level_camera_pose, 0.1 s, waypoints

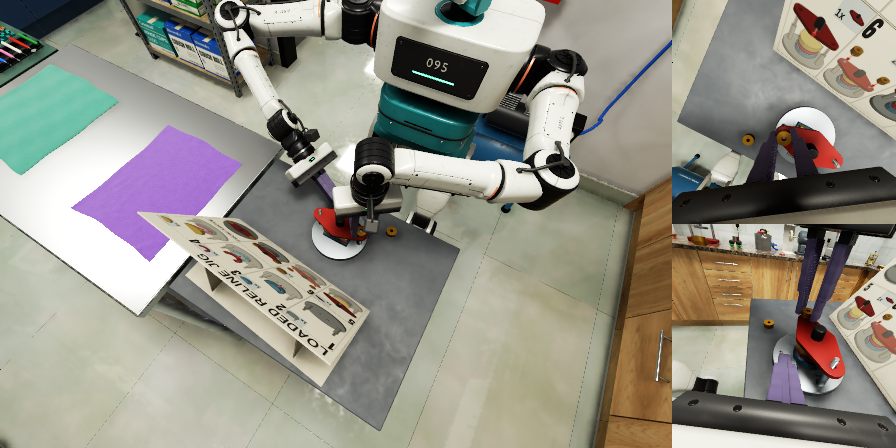R 20 706 400, 59 54 -60, -71 0 -70, 0. L 59 651 310, 0 100 0, -99 0 -13, 24. Base. Camera 736, 0 89 45, 100 0 0
R505676350559554440429500430000 L515663327500600500401500487024 B500500500

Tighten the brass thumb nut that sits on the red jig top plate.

R505677350558555440428500431000 L515663327500600500403500522000
